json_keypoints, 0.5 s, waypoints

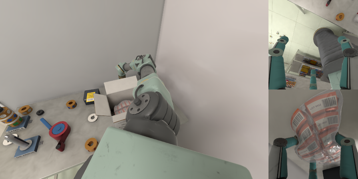R 335 -699 819, 0 0 -100, 42 91 0, 56, tips 0 -35 145, 41 23 147, -23 12 143. L 377 96 1243, 1 0 -100, 0 -100 0, 142, tips 0 82 147, 71 -41 147, -71 -41 147. Base. Head -73 44. Camera 49 -84 1480, 20 -69 -69, -96 -29 0
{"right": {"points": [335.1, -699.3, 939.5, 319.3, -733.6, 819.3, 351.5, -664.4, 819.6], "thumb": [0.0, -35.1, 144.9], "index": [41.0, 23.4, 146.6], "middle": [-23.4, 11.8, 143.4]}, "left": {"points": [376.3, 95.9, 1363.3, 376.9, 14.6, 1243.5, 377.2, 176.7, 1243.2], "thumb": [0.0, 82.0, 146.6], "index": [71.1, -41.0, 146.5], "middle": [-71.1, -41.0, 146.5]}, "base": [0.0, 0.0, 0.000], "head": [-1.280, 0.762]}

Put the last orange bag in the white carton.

{"right": {"points": [370.9, -736.9, 1038.4, 359.9, -762.6, 918.4, 382.8, -712.1, 918.3], "thumb": [0.0, -27.0, 144.2], "index": [31.1, 18.2, 145.1], "middle": [-15.3, 9.1, 143.1]}, "left": {"points": [393.8, 142.8, 1362.4, 395.5, 61.7, 1242.4, 395.6, 223.8, 1242.4]}, "base": [-0.1, -0.1, 0.000]}
